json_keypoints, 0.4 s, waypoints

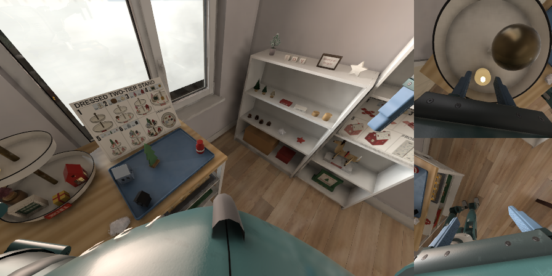R 328 -332 424, 0 0 -100, 0 -100 0, 110. L 258 701 224, 17 -2 -99, -18 -98 -1, 50. Base. Head 6 46. Camera 109 9 579, 69 7 -72, 11 -99 0
{"right": {"points": [327.8, -332.1, 543.7, 327.8, -267.1, 423.7, 327.8, -397.1, 423.7]}, "left": {"points": [237.5, 703.5, 342.1, 251.3, 666.6, 223.4, 264.3, 735.6, 224.3]}, "base": [0.0, 0.0, 0.000], "head": [0.105, 0.800]}

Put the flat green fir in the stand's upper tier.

{"left": {"points": [236.9, 677.9, 381.8, 253.1, 647.9, 263.6, 263.9, 701.0, 264.0]}, "head": [0.105, 0.797]}
